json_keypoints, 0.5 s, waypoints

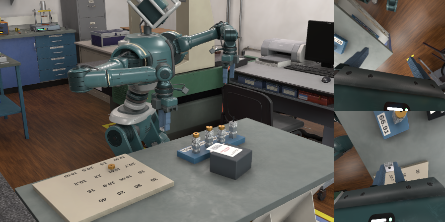R 294 -403 147, -1 0 -100, 85 -52 0, 23. L 381 169 210, 0 0 -100, 0 100 0, 110. Base. Camera 879 -1665 678, -39 86 -32, 91 41 -1
{"right": {"points": [295.2, -402.6, 267.5, 276.0, -391.8, 147.5, 312.8, -414.5, 147.4]}, "left": {"points": [380.8, 168.7, 329.7, 380.8, 233.8, 209.8, 381.0, 103.8, 209.7]}, "base": [0.0, 0.0, 0.000]}

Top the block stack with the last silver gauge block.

{"right": {"points": [408.6, -242.8, 297.1, 390.9, -234.0, 177.1, 425.6, -252.4, 177.1]}, "left": {"points": [380.9, 168.9, 329.6, 380.8, 233.9, 209.6, 381.1, 103.9, 209.6]}, "base": [-0.1, -0.1, 0.000]}
